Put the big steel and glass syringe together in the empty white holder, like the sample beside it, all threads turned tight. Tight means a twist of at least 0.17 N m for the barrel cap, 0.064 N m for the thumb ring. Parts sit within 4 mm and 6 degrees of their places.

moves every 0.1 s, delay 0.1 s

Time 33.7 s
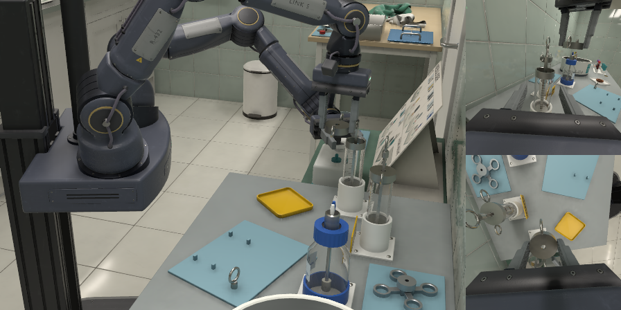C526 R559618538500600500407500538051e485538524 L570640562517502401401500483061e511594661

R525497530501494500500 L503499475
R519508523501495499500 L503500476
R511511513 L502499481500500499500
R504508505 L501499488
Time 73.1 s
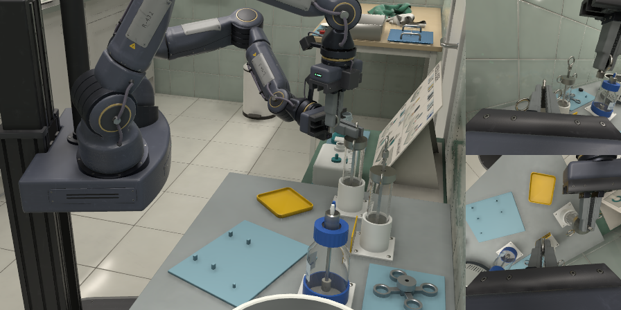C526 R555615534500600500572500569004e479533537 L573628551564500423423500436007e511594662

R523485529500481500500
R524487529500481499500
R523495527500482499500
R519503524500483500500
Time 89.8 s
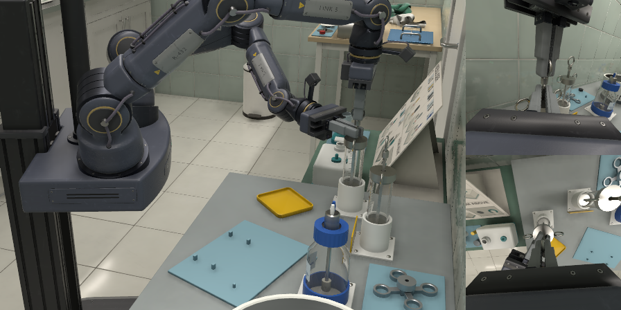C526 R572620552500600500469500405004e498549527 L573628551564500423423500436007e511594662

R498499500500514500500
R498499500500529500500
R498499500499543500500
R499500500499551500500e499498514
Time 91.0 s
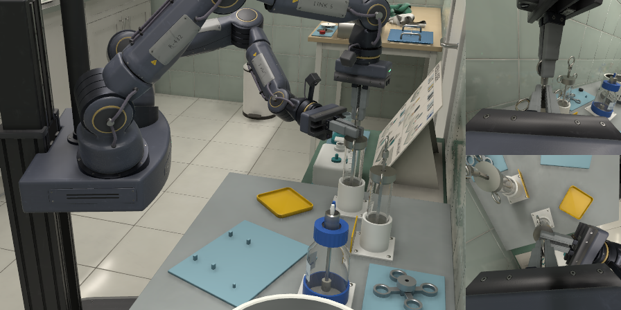C526 R571620552500600500418500558004e496546537 L573628551564500423423500436007e511594662

R499500500500557500500
R499500500500557500500
R499500500500556500500
R499500500500556500500e500502516
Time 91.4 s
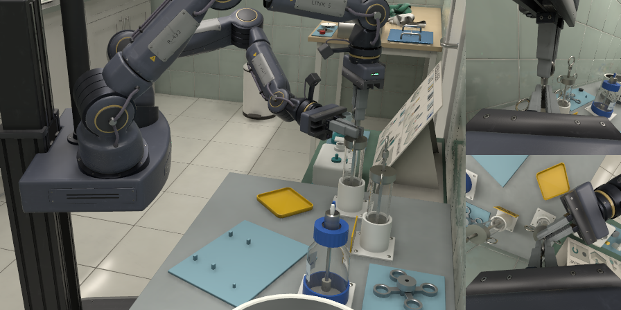C526 R571620553500600500487500599004e495545541 L573628551564500423423500436007e511594662

R499500500500556500500
R499500500500556500500
R499500499500555500500
R499500499500557500500
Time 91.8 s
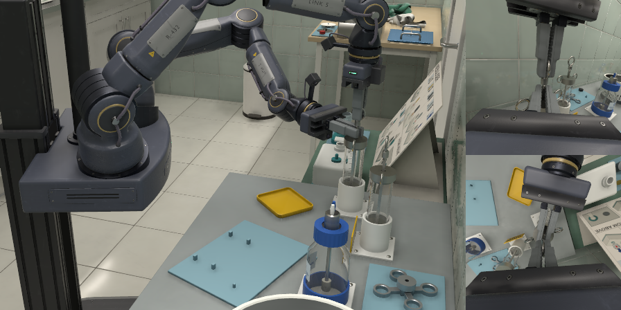C526 R571620553500600500563500578004e494546547 L573628551564500423423500436007e511594662

R499500499500557500500
R499500500500557500500
R499500500500556500500
R499500500500556500500
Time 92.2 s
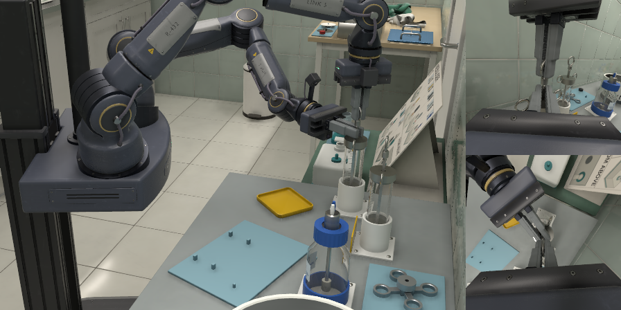C526 R571620552500600500600500507004e494546552 L573628551564500423423500436007e511594662

R499500499500556500500
R499500499500557500500
R499500500500556500500e502508515
R498500500500555500500
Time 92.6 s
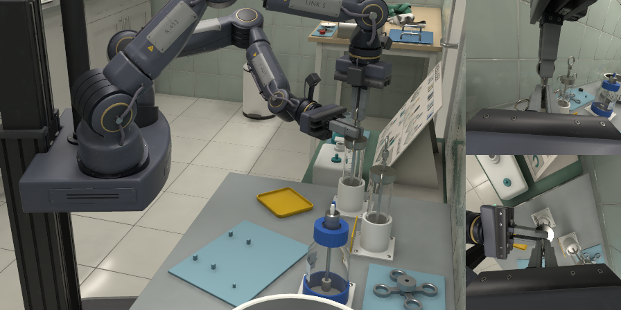C526 R572620552500600500574500433004e494548557 L573628551564500423423500436007e511594662

R498500500499548500500
R499500500500537500537
R499500499500521500500
hold
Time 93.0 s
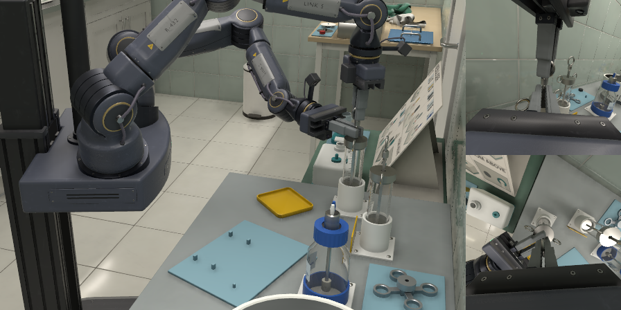C526 R571620553500600500521500402004e494550562 L573628551564500423423500436007e511594662

hold
hold
hold
hold
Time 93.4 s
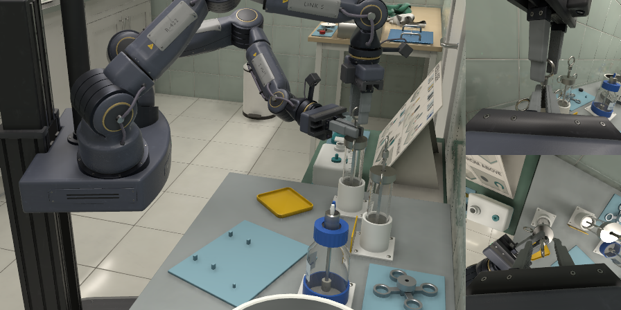C526 R571620552500600500518500402041e494550562 L573628551564500423423500436007e511594662

hold
R499499500500486500500
R499499500500471500500
R499499500500457500500
R498499500500449500500
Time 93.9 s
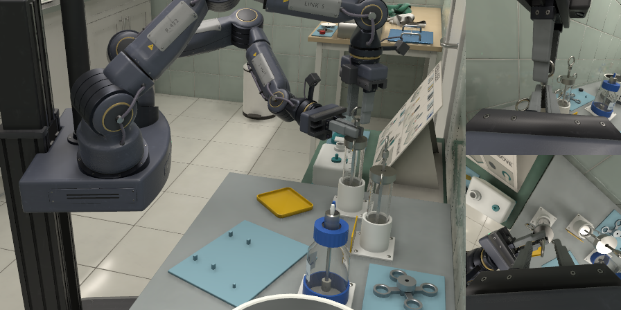C526 R571620552500600500544500410041e494550561 L573628551564500423423500436007e511594662

R499499500500444499500
R499499500500443500500
R499499500500444500500
R499499499501444500500e502499490
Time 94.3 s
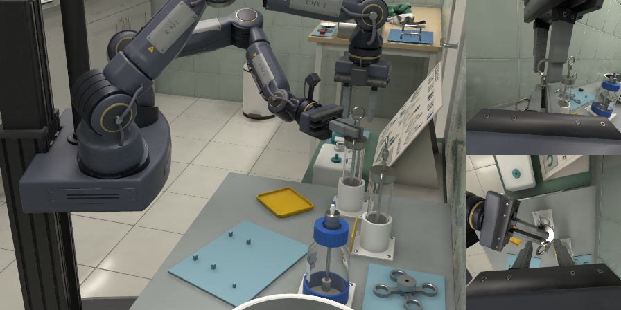C526 R572620553500600500595500470041e494548556 L573628551564500423423500436007e511594662

R498499500501443500500
R498499500500443500500
R499499500500443500500
R499499500500443500500
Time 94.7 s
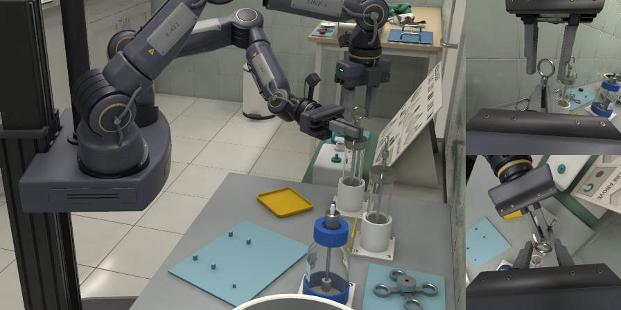C526 R571620552500600500587500549041e494546551 L573628551564500423423500436007e511594662

R499499500500443500500
R498500500500443500500
R498500500500444500500
R499499500500443500500
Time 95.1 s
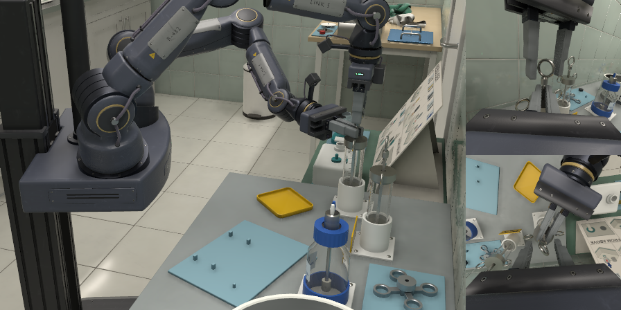C526 R571620552500600500524500597041e495546546 L573628551564500423423500436007e511594662

R499499500500443500500
R499499500500444500500
R498499500500443500500
R499499500500444500500
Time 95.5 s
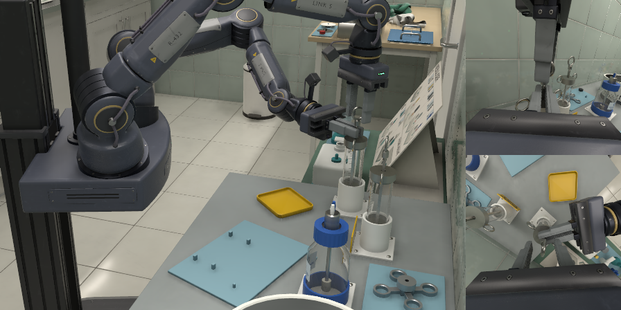C526 R571620552500600500445500583041e495546540 L573628551564500423423500436007e511594662

R499499500501443500500
R499499500501444500500
R498499499500443500500
R498500500500443499500e503503494
